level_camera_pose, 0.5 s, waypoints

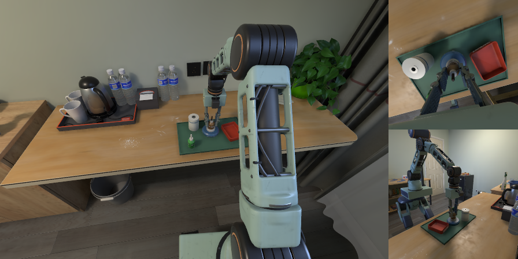R 89 572 604, 0 100 0, 100 0 6, 33. Camera 649, 0 72 69, 100 0 0
R522643401500600500600500506033

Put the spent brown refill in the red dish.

R530630400500600500600500506031
